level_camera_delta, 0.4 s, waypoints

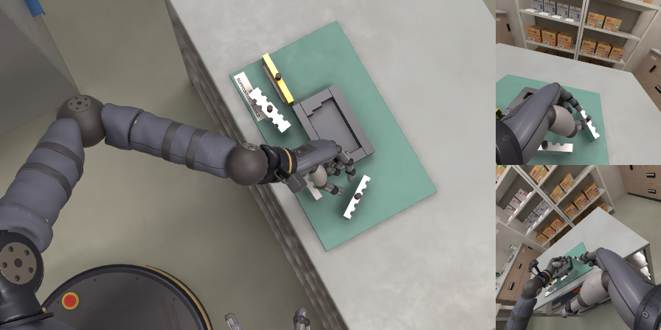R 26 1066 -63, -13 32 94, 96 26 5, 96, tips 15 -12 123, 21 106 124, 4 106 125, -13 107 122, -28 104 102. L 178 1222 178, 57 68 -46, -62 0 -78, 7, tips 15 -31 124, 15 -62 125, 6 -44 75, -10 -40 66, -21 -39 60. Camera 1327, 0 99 17, 100 0 0

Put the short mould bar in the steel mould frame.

R500500500 L527538485500500500501t500500500i500499500m500500500r500500500l500501500
